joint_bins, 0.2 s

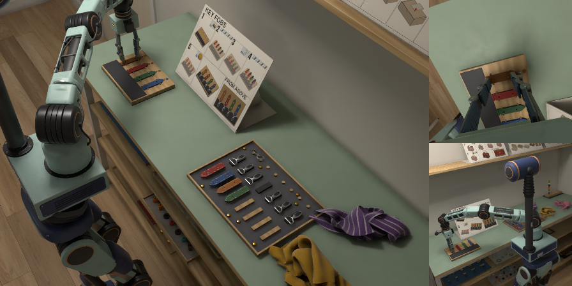R joints -54 72 -17 36 16 74 134, 481 523 908, 0 -2 -100, 100 1 -1, 54. Torso joints 404. Base. Camera -196 -1124 2211, 38 58 -72, 83 -55 0

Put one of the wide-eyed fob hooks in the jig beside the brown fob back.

129 110 128 154 126 121 116 48 128 128 128 128
